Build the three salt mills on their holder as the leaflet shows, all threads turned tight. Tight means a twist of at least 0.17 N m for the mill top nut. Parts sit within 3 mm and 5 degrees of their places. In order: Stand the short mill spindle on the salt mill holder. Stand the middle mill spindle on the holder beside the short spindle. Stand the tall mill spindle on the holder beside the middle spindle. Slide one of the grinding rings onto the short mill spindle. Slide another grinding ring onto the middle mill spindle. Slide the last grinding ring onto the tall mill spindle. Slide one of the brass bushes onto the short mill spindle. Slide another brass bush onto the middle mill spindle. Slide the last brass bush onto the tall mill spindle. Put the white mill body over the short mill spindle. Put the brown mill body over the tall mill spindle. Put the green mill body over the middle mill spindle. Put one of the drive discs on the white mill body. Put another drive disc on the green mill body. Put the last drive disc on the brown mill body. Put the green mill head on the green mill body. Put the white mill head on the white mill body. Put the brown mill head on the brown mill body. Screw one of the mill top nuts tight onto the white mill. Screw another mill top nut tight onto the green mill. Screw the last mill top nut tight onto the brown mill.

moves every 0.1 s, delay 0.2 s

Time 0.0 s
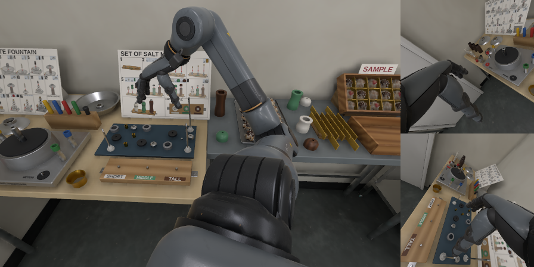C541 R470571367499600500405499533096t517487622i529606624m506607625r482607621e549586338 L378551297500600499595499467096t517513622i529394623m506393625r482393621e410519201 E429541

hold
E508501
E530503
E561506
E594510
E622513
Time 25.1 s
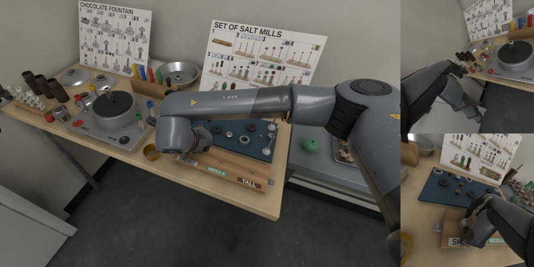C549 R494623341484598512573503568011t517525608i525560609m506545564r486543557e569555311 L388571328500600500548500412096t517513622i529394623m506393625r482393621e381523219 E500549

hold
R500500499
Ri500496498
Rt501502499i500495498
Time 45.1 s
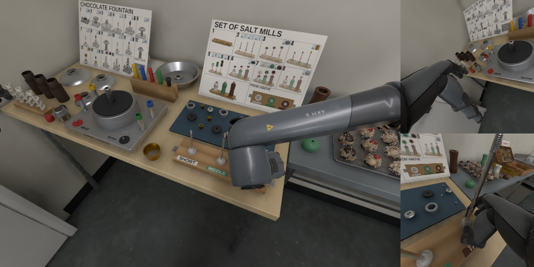C549 R540621323486591539597505522011t517527608i525563609m506544564r486542556e599538298 L388571328500600500548500412096t517513622i529394623m506393625r482393621e381523219 E500549

hold
hold
R500500500500500501500
R500501500500500502500
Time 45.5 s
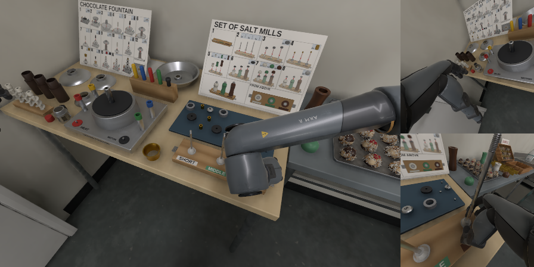C549 R540623322486591539597505522011t517527608i525563609m506544564r486542556e597539298 L388571328500600500548500412096t517513622i529394623m506393625r482393621e381523219 E500549

R501501500499500503500
R501501500499500503500
R501500500499500503500
R500501500499500503500
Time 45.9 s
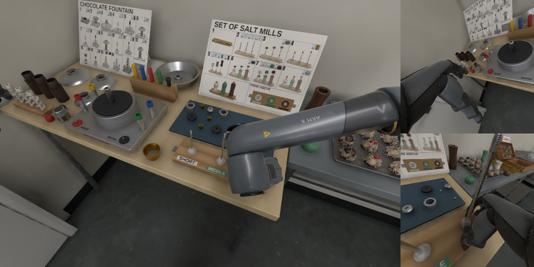C549 R540623322484591538597508522011t517527608i525563609m506544564r486542556e599539297 L388571328500600500548500412096t517513622i529394623m506393625r482393621e381523219 E500549

Rt503508496m500501500
R500502500500500502500
R500504500500500502500
R501505499
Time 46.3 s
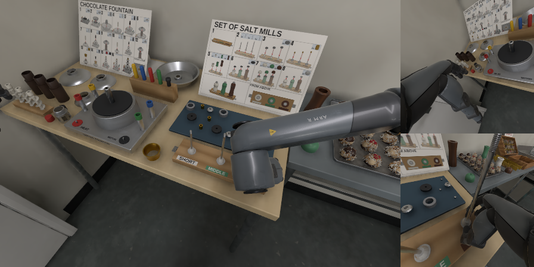C549 R540623322481591537597512522011t517527608i525563609m506544564r486542556e601539296 L388571328500600500548500412096t517513622i529394623m506393625r482393621e381523219 E500549

hold
hold
hold
R500502500
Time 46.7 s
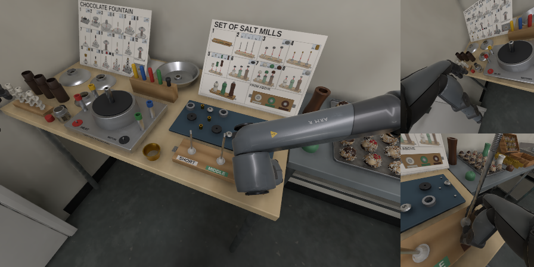C549 R540625322479590537597513522011t518527608i525563609m506545564r486542556e601540295 L388571328500600500548500412096t517513622i529394623m506393625r482393621e381523219 E500549

R500504500
R500503500
hold
R500501500
